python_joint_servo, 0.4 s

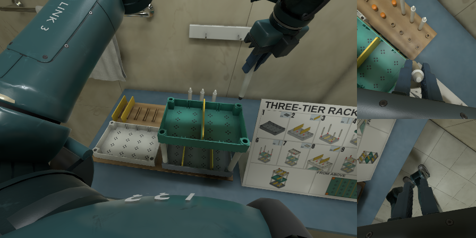R joints 131 72 -121 131 -76 88 -99, 330 -280 254, 1 1 -100, -43 -90 -1, 14. L joints 117 9 -104 74 -81 96 -68, 533 55 341, 23 27 -94, 77 -64 1, 16. Torso joints 405. Base. Head 29 47. Camera 99 38 552, 60 33 -73, 48 -88 0
right.servo_j([2.279, 1.249, -2.115, 2.284, -1.328, 1.529, -1.721])
right.gripper.move(0.014)
left.servo_j([2.036, 0.149, -1.817, 1.293, -1.418, 1.672, -1.195])
left.gripper.move(0.016)
torso.move(0.405)
base.move(0.000, 0.000, 0.000)
head.move(0.500, 0.819)

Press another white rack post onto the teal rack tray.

left.servo_j([2.043, 0.158, -1.806, 1.356, -1.402, 1.679, -1.133])
left.gripper.move(0.000)
head.move(0.498, 0.819)
